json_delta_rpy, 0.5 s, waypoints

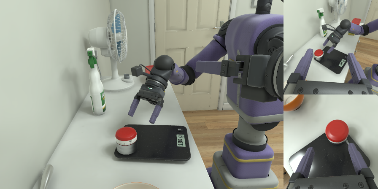R 413 119 968, 44 58 -68, 79 -61 -1, 68. L 274 308 1164, 46 -87 -16, -88 -43 -18, 68. Camera 407 628 1263, 1 -91 -41, -100 2 -5

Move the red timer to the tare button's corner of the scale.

{"right": {"position": {"x": 29.5, "y": 10.4, "z": 1.0}, "rotation": {"roll": 0.5, "pitch": -1.2, "yaw": -2.0}}, "left": {"position": {"x": -0.4, "y": 0.0, "z": 0.1}, "rotation": {"roll": 0.0, "pitch": -0.1, "yaw": -0.1}}}
